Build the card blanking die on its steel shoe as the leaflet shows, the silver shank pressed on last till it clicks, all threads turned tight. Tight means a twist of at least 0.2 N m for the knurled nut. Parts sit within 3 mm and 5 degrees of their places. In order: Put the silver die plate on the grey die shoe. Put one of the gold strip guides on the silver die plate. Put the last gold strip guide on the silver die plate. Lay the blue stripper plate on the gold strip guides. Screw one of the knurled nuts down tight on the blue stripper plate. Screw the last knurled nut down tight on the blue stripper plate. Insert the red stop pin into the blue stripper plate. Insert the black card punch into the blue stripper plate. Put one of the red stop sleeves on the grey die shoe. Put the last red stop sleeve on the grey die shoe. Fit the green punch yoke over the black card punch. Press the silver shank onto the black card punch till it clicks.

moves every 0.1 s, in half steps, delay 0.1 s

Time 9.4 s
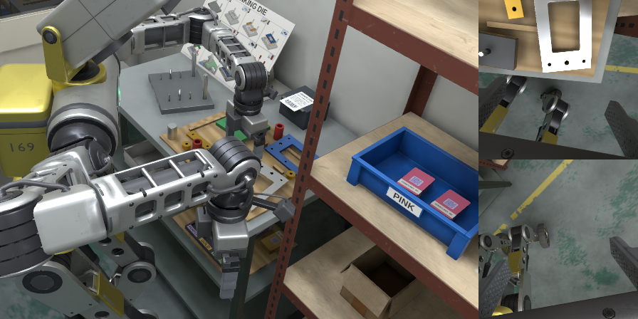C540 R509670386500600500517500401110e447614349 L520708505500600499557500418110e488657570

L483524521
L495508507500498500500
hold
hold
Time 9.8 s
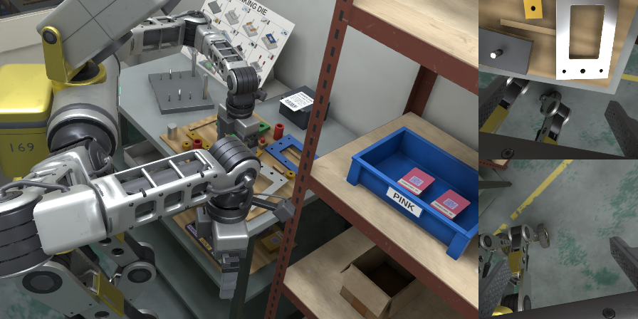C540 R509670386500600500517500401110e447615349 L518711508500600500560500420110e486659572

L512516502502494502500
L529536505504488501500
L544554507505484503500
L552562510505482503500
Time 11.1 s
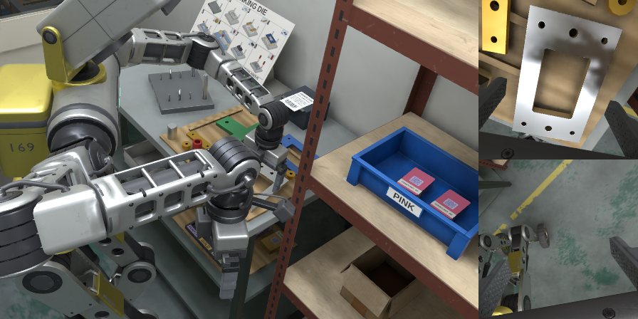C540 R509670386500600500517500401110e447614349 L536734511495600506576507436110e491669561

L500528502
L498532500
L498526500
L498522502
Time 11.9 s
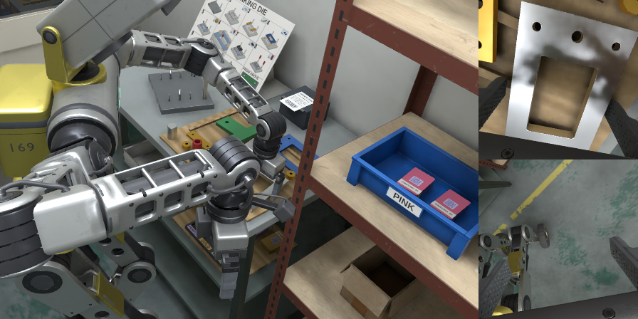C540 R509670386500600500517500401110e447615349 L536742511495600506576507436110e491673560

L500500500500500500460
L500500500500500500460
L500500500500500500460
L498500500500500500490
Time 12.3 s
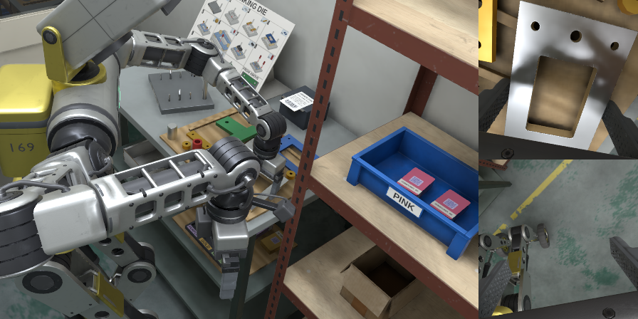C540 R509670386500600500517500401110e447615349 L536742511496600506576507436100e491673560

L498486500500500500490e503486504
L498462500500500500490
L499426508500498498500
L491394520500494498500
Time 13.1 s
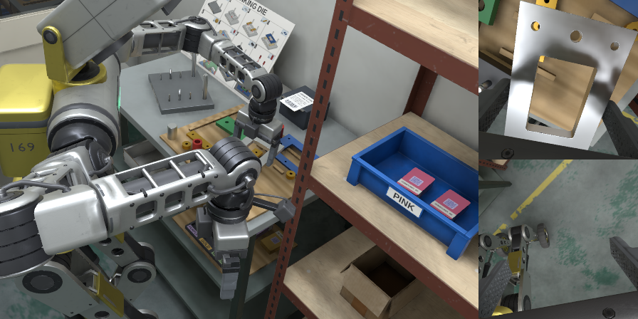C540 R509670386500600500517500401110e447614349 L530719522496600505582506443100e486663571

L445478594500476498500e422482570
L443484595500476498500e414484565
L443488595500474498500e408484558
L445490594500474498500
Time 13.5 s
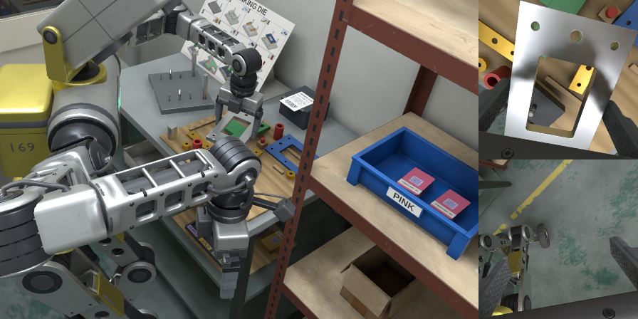C540 R509670386500600500517500401110e447615349 L517716542497600504591505459100e469659587

L445490594500476500500
L443488595500476500500
L445488594500476498500
L445488594502474498500
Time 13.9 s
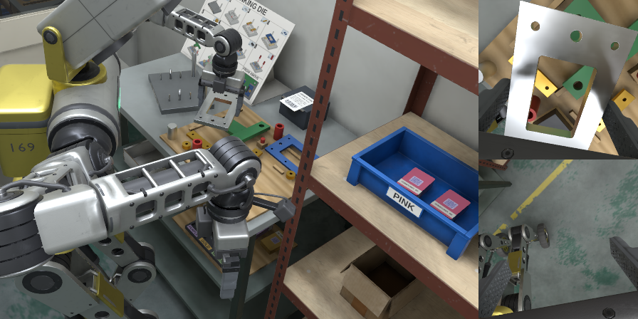C540 R509670386500600500517500401110e447615349 L505715563497600503597503477100e447656597

L443488595502474500500
L445488594500476498500
L445488594500476498500
L444488592500474498500
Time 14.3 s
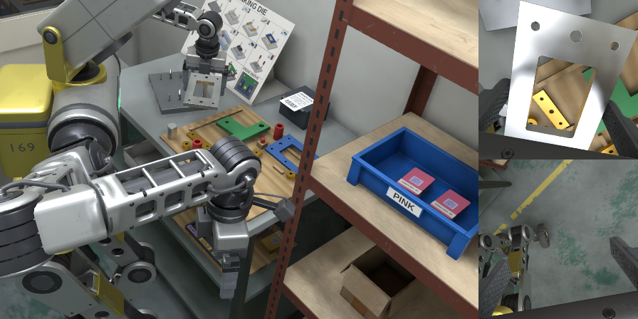C540 R509670386500600500517500401110e447615349 L492714587499600502600502498100e422651599

L443488593500474500500
L443488595500474500500
L444492592500476500500
L448498590500476498500e462496490
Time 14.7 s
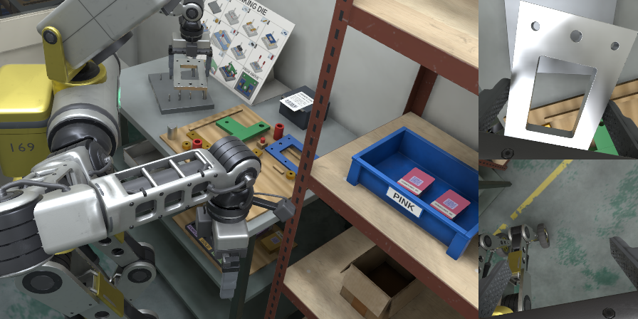C540 R509670386500600500517500401110e447615349 L481713605499600501599501515100e412648597

L452508579500478500500
L459522570502482500500
L468536550502488500500
L481542530500492500500
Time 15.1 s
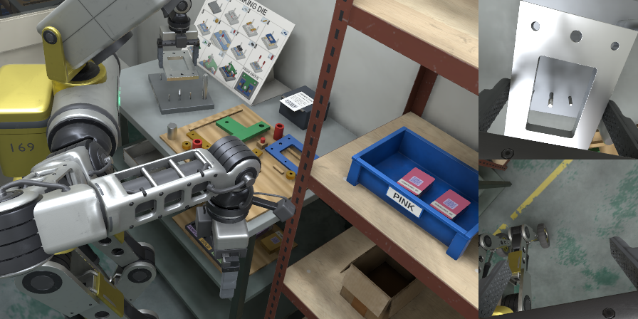C540 R509670386500600500517500401110e447615349 L471718622499600501595500530100e406647595

L492538512500496500500
L500528502
L500516498
hold
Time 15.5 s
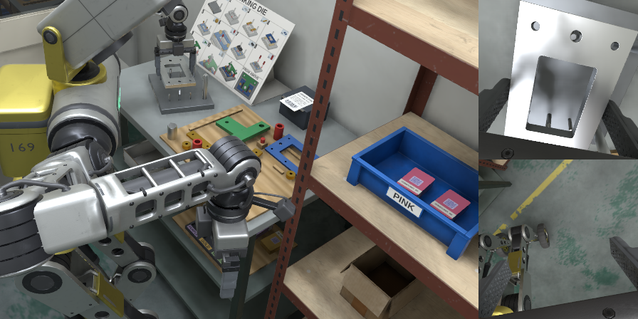C540 R509670386500600500517500401110e447615349 L469727624499600500595500532100e408647596

hold
hold
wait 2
L502490498
hold
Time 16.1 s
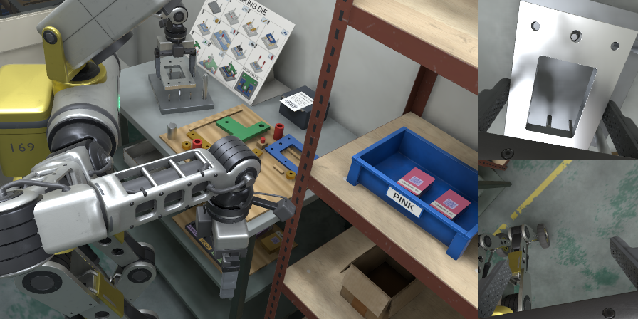C540 R509670386500600500517500401110e447615349 L469727624499600500595500532100e408647596

hold
hold
L502498498
L504502497
L502506500500498500500
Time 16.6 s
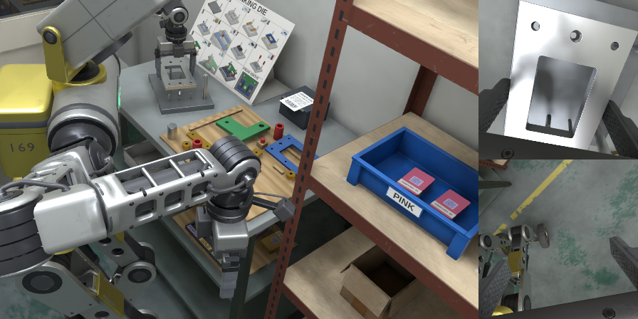C540 R509670386500600500517500401110e447615349 L470728624500600500595500532100e408647596

L500506500
L500506498
L500504498
L500504498
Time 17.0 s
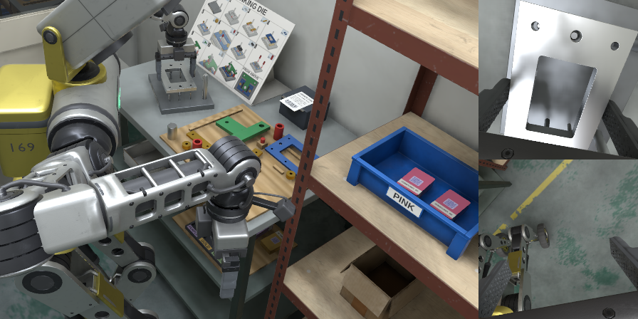C540 R509670386500600500517500401110e447615349 L470730624500600500594500533100e409648596

L500508500
L500514500
L500518500
L500522498
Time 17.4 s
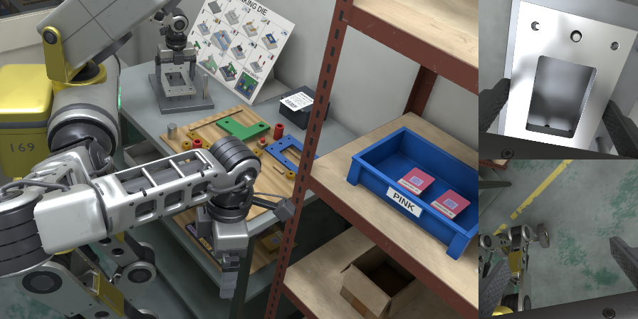C540 R509670386500600500517500401110e447615349 L470734624499600500594500533100e410648597

L500526500
L500520500
L500510500
L500502500
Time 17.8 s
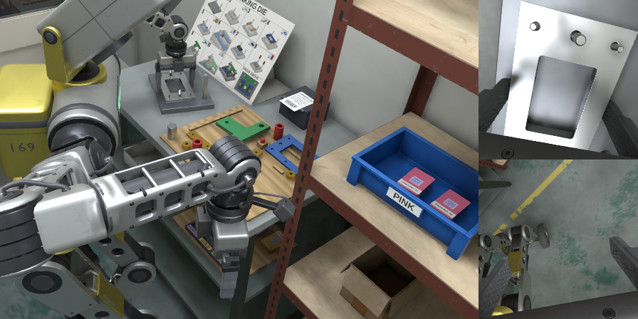C540 R509670386500600500517500401110e447615349 L470740624500600500594500533100e413649597

hold
hold
L500504500500500500510
L500504500500500500508
hold
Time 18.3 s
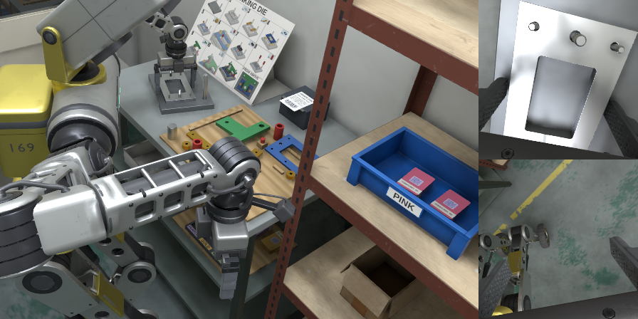C540 R509670386500600500517500401110e447615349 L470741624500600501594500533109e414649597

hold
hold
hold
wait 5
L500472500
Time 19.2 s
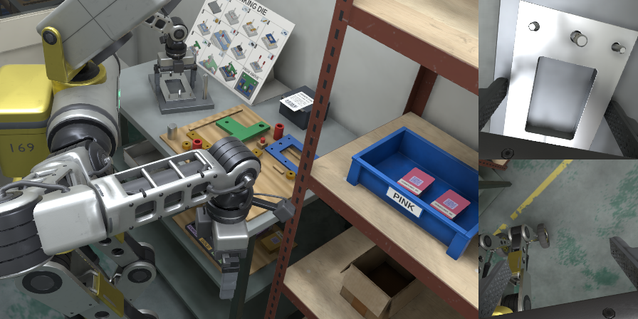C540 R509670386500600500517500401110e447615349 L470741624500600501594500533108e414649597

L501446492500502500500
L503448457500512500500
L509464419500522500500
L516480402500528500500e481496495
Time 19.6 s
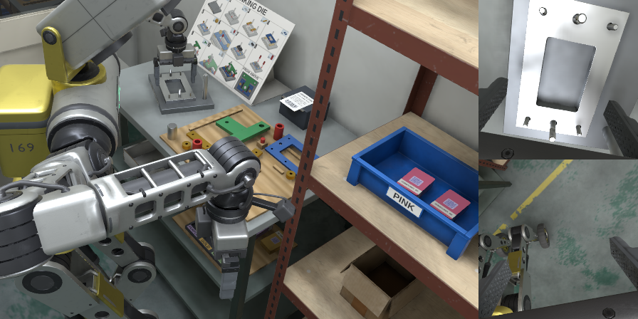C540 R509670386500600500517500401110e447615349 L470732618500600501596500527108e409647596

L524492399498530500493e498506500
L536498401498530500500
L551500404498530500493
L562498413500530502500
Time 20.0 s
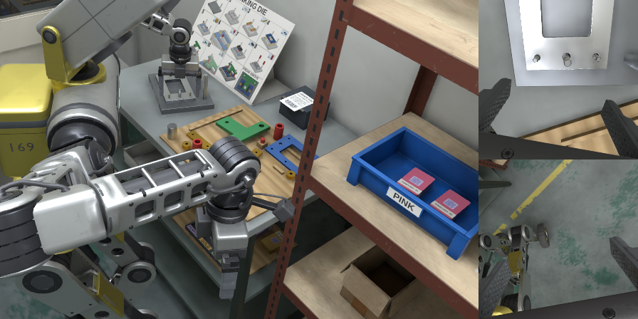C540 R509670386500600500517500401110e447614349 L477730596500600501600500505094e409648596

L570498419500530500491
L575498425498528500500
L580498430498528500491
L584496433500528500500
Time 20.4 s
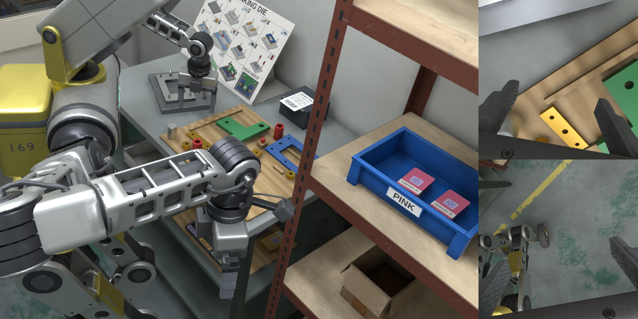C540 R509670386500600500517500401110e447614349 L492730578499600500599501483076e424652599

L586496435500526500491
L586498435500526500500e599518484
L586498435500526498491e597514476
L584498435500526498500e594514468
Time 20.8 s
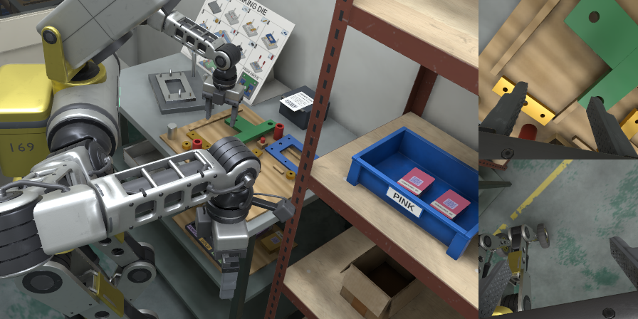C540 R509670386500600500517500401110e447615349 L511729564499600501593501463058e446658597

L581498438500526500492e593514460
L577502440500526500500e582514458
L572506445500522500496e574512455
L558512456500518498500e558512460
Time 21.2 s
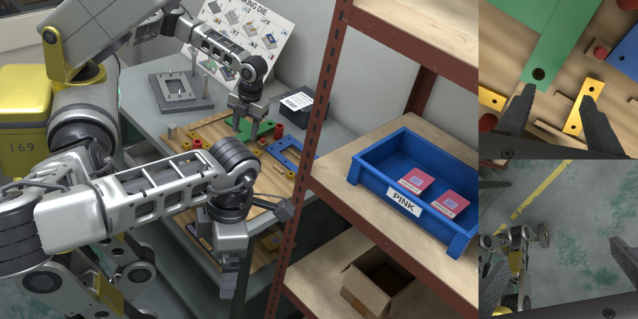C540 R509670386500600500517500401110e447615349 L528729551499600501584501446046e466661588

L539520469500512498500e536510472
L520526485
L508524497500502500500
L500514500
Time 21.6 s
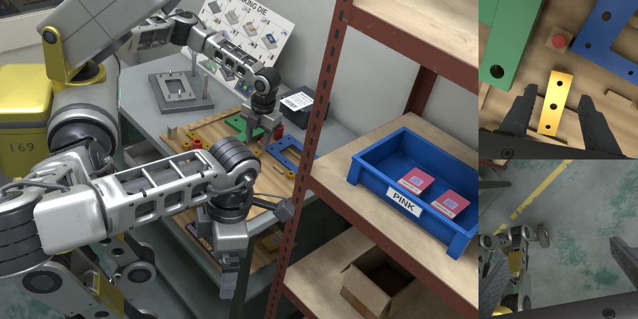C540 R509670386500600500517500401110e447614349 L536734545499600501580501440046e475663581

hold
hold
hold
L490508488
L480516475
